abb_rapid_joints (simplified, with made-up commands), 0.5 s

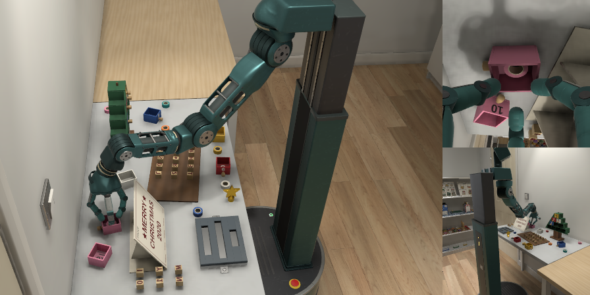R joints -23 42 64 -10 -74 -128, 611 255 58, -4 36 -93, -92 36 18, 36, tips 0 -29 152, 24 14 151, -19 11 150. Torso joints 622. Base. Camera 509 1327 1228, -16 -75 -64, -98 18 4
MoveAbsJ [-22.6,42.2,63.9,-10.4,-73.9,-127.9], v10, fine, tool0;
g_MoveTo 36.4;
Set_thumb [0.0,-29.2,151.6];
Set_index [24.4,14.1,151.4];
Set_middle [-19.2,11.1,149.7];
Set_torso [622.2];
Set_base [0.0,0.0,0.0];

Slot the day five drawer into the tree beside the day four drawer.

g_MoveTo 49.0;
Set_thumb [0.0,-33.0,152.1];
Set_index [27.9,15.8,152.2];
Set_middle [-28.3,16.4,152.6];
Set_base [0.1,0.0,0.0];
